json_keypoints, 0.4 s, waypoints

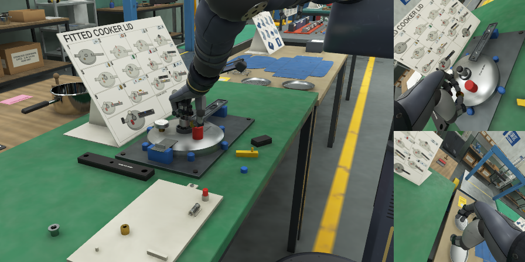R 419 -436 311, 0 0 -100, 100 0 0, 40, tips 15 19 124, 24 75 125, 6 74 125, -10 40 66, -21 39 60. L 380 297 95, 0 0 -100, -92 39 0, 4, tips 18 -33 106, 19 -59 109, 6 -45 63, -10 -43 56, -22 -42 51. Camera -139 1004 457, 53 -75 -39, -82 -58 -1
{"right": {"points": [418.7, -436.1, 431.2, 389.1, -436.2, 311.1, 449.3, -436.3, 311.3], "thumb": [15.0, 19.2, 124.3], "index": [24.0, 74.5, 125.5], "middle": [5.8, 74.2, 125.2], "ring": [-9.6, 40.0, 65.9], "little": [-21.1, 38.8, 59.7]}, "left": {"points": [379.5, 296.5, 214.6, 368.6, 301.2, 94.6, 390.4, 292.0, 94.6], "thumb": [18.0, -33.3, 106.1], "index": [19.0, -58.6, 108.6], "middle": [6.4, -45.2, 62.8], "ring": [-9.9, -43.4, 55.7], "little": [-21.9, -42.0, 50.5]}}

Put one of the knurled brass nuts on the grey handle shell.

{"right": {"points": [418.5, -436.1, 431.7, 388.7, -436.1, 311.6, 449.4, -436.1, 311.9], "thumb": [15.2, 18.8, 124.3], "ring": [-9.7, 40.0, 65.4], "little": [-20.8, 38.8, 59.7]}, "left": {"points": [456.9, 152.0, 231.3, 447.7, 155.5, 111.3, 466.2, 147.8, 111.4], "thumb": [18.4, -39.3, 102.8], "index": [19.5, -50.6, 103.9], "middle": [6.4, -44.5, 62.8], "ring": [-10.0, -43.7, 55.5], "little": [-21.5, -42.0, 50.5]}}
